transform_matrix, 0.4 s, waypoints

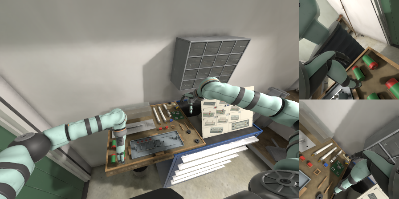R 449 -337 1188, 0 0 -100, 100 0 0, 81, tips 13 -10 103, 20 89 104, 5 90 105. L 340 60 1029, 0 0 -100, 100 0 0, 60, tips 13 -3 104, 20 -75 105, 5 -75 105. Base. Head -14 38. Camera 78 -23 1580, 76 -19 -62, -24 -97 0
right matrix: 0.001 1.000 -0.002 0.449 1.000 -0.001 0.002 -0.337 0.002 -0.002 -1.000 1.188; gripper: 0.081; thumb: 0.013 -0.010 0.103; index: 0.020 0.089 0.104; middle: 0.005 0.090 0.105
left matrix: 0.000 1.000 -0.004 0.340 1.000 0.000 -0.004 0.060 -0.004 -0.004 -1.000 1.029; gripper: 0.060; thumb: 0.013 -0.003 0.104; index: 0.020 -0.075 0.105; middle: 0.005 -0.075 0.105
base: 0.000 0.000 0.000
head: -0.247 0.664

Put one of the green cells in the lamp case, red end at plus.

left matrix: 0.000 1.000 -0.002 0.340 1.000 0.000 0.005 0.063 0.005 -0.002 -1.000 1.022; gripper: 0.057; thumb: 0.013 -0.006 0.104; index: 0.020 -0.074 0.105; middle: 0.005 -0.073 0.105
